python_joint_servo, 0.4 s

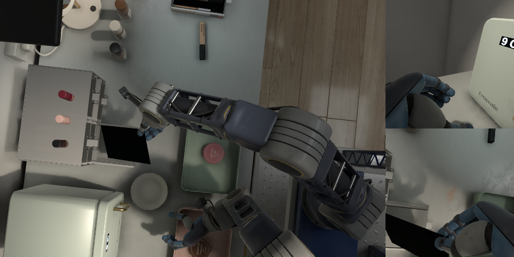R joints 33 36 16 98 7 44 107, 717 -260 170, 49 60 -63, -45 -44 -77, 0, tips 12 32 104, 17 43 105, 3 43 105, -11 39 102. L joints -42 41 2 132 83 -63 59, 621 -14 131, 81 -9 -57, -12 -99 0, 47, tips 13 -9 105, 17 -70 106, 3 -69 105, -10 -69 102. Torso joints 512. Camera 587 -232 1317, 0 -4 -100, -99 -11 0
right.servo_j([0.571, 0.630, 0.272, 1.715, 0.123, 0.775, 1.872])
right.gripper.move(0.000)
right.move_thumb(0.012, 0.032, 0.104)
right.move_index(0.017, 0.043, 0.105)
right.move_middle(0.003, 0.043, 0.105)
right.move_ring(-0.011, 0.039, 0.102)
left.servo_j([-0.725, 0.711, 0.041, 2.301, 1.449, -1.103, 1.022])
left.gripper.move(0.047)
left.move_thumb(0.013, -0.009, 0.105)
left.move_index(0.017, -0.070, 0.106)
left.move_middle(0.003, -0.069, 0.105)
left.move_ring(-0.010, -0.069, 0.102)
torso.move(0.512)

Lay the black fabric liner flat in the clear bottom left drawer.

right.servo_j([0.545, 0.689, 0.265, 1.711, 0.129, 0.708, 1.878])
right.move_thumb(0.013, 0.039, 0.102)
right.move_index(0.017, 0.038, 0.103)
right.move_middle(0.003, 0.042, 0.105)
right.move_ring(-0.011, 0.038, 0.102)
